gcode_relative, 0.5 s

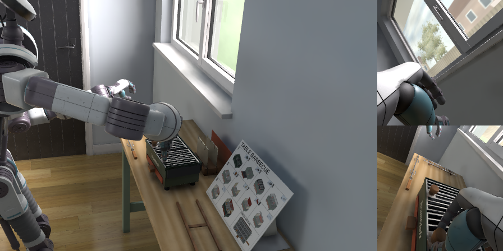R 615 -154 160, 0 1 -100, 42 91 1, 14, tips 21 35 153, 23 83 154, 9 55 87. L 649 550 184, 60 41 -69, -56 -40 -73, 24, tips 22 -36 153, 30 -80 155, 6 -81 155. Base. Camera 43 -1601 1053, 38 82 -43, 92 -39 7

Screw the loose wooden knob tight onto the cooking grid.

T1 G91 G1 X0.0 Y0.0 Z0.0 A0.0 B0.0 C0.0 S4.8
T1 M100 (thumb) -20.5 8.9 0.0
T1 M100 (index) 20.5 -7.7 0.2
